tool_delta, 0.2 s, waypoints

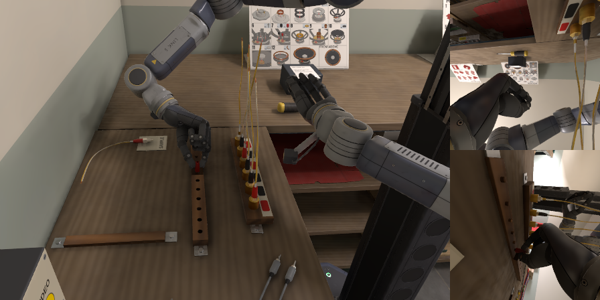R -51 461 634, 14 62 -77, 98 0 19, 0, tips 15 37 124, 16 58 125, 6 44 67, -10 40 60, -21 40 54. L 162 297 726, -46 -46 76, -39 -66 -64, 0, tips 15 -41 123, 22 -51 126, 4 -50 125, -12 -51 122, -27 -53 109. Base. Camera 493, 2 56 83, 100 -3 0

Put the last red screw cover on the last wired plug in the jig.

R490500492t501507498i501493498m500500498r500501499l500501499 Lt500498499i499503499m500501500r500500500l500500500 B500500500
